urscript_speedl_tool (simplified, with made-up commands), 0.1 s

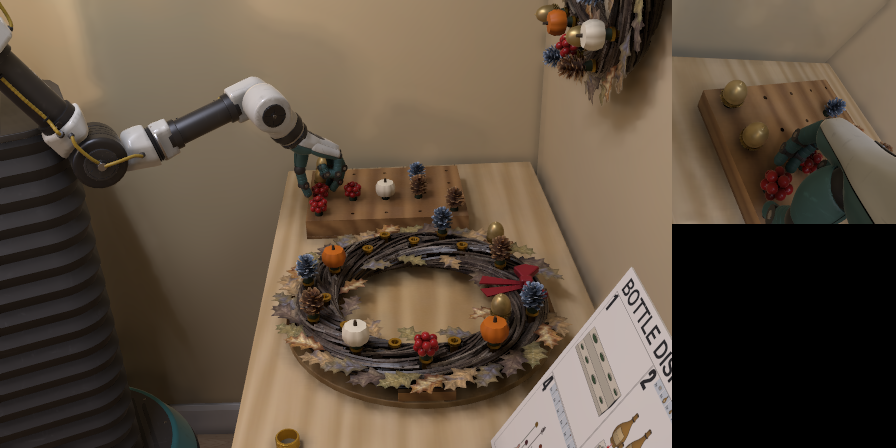R -74 690 1440, 0 100 0, 84 0 54, 38, tips 15 21 124, 23 73 126, 6 74 126, -10 40 66, -22 39 59. Base. Camera 721, -3 47 88, 100 6 0

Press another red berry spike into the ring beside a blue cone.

speedl(in_tool([0.000, 0.000, 0.000, 0.00, 0.00, 0.00]), a=5)
rq_move(171)
set_thumb([-0.001, 0.064, -0.001])
set_index([-0.001, -0.062, 0.000])
set_middle([0.000, -0.072, -0.001])
set_ring([0.000, 0.000, 0.000])
set_little([0.000, 0.000, 0.000])
set_base([0.000, 0.000, 0.00])
